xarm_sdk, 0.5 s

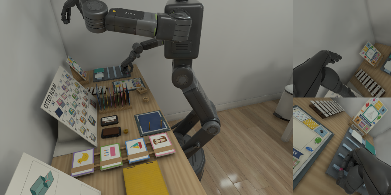R 387 -286 817, 0 0 -100, 93 36 0, 1, tips 18 34 106, 19 57 108, 6 43 71, -10 40 63, -21 39 57. L 562 -7 1268, 1 -5 -100, -100 6 -1, 96, tips 15 12 123, 21 -106 124, 4 -106 125, -13 -107 122, -28 -104 102. Base. Camera 30 986 1419, 14 -83 -54, -99 -13 -5
right.set_servo_cartesian([387.2, -285.7, 817.0, -179.9, 0.0, 111.0])
right.set_gripper_position(13)
right.move_thumb(17.8, 33.8, 106.1)
right.move_index(19.0, 57.1, 107.6)
right.move_middle(6.2, 43.3, 70.8)
right.move_ring(-9.8, 39.9, 63.4)
right.move_little(-20.8, 39.1, 56.6)
left.set_servo_cartesian([561.9, -6.5, 1267.8, -179.3, -3.0, -93.3])
left.set_gripper_position(850)
left.move_thumb(15.1, 12.0, 123.1)
left.move_index(21.1, -105.7, 124.2)
left.move_middle(4.0, -106.3, 125.3)
left.move_ring(-12.5, -106.9, 121.6)
left.move_little(-28.1, -104.4, 102.2)
base.move(0.0, 0.0, 0.0)

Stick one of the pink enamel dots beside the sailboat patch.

right.set_servo_cartesian([388.8, -250.6, 834.9, -179.9, 0.0, 111.1])
right.set_gripper_position(0)
right.move_thumb(17.9, 37.7, 104.4)
right.move_index(19.5, 53.2, 106.7)
right.move_middle(6.3, 44.3, 65.9)
right.move_ring(-9.7, 39.9, 59.4)
right.move_little(-20.8, 40.3, 53.9)
left.set_servo_cartesian([562.1, -6.5, 1267.8, -179.3, -3.1, -93.3])
base.move(0.0, 0.1, 0.0)
